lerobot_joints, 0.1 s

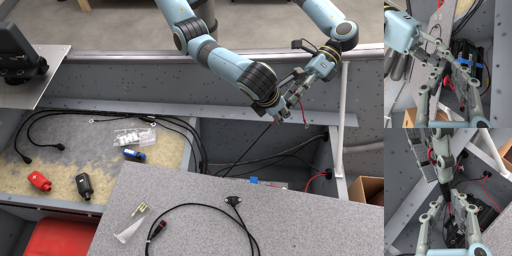R joints 60 8 49 32 -106 99, 655 -220 123, 6 44 -90, 99 -11 1, 9. L joints 68 -19 18 -125 68 -145, 650 -175 150, 7 -89 -46, -50 36 -79, 14. Torso joints 505. Camera 928 -654 792, -50 26 -83, 59 80 -11
{"right_j1.pos": 60.1, "right_j2.pos": 8.0, "right_j3.pos": 49.3, "right_j4.pos": 31.7, "right_j5.pos": -105.6, "right_j6.pos": 98.7, "right_grip.pos": 8, "left_j1.pos": 68.1, "left_j2.pos": -18.9, "left_j3.pos": 17.7, "left_j4.pos": -124.9, "left_j5.pos": 68.0, "left_j6.pos": -145.3, "left_grip.pos": 14, "t1.pos": 504.6}

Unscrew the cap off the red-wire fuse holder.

{"right_j1.pos": 60.0, "right_j2.pos": 8.0, "right_j3.pos": 49.4, "right_j4.pos": 31.8, "right_j5.pos": -105.6, "right_j6.pos": 98.8, "right_grip.pos": 0, "left_j1.pos": 67.0, "left_j2.pos": -18.8, "left_j3.pos": 19.7, "left_j4.pos": -125.1, "left_j5.pos": 68.5, "left_j6.pos": -118.0, "left_grip.pos": 0, "t1.pos": 504.6}
